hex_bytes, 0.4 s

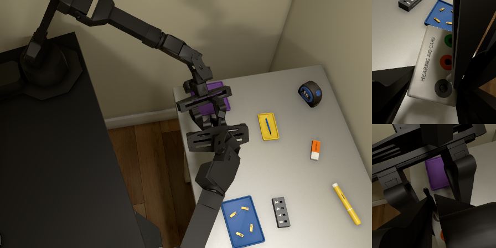R 67 908 470, -12 64 76, 99 -2 17, 4. L 74 954 472, 28 65 -71, -92 -2 -38, 39. Camera 1056, 0 89 46, 100 0 0

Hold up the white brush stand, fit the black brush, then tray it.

80E7F98647F98027FCFFF800800800800800800902
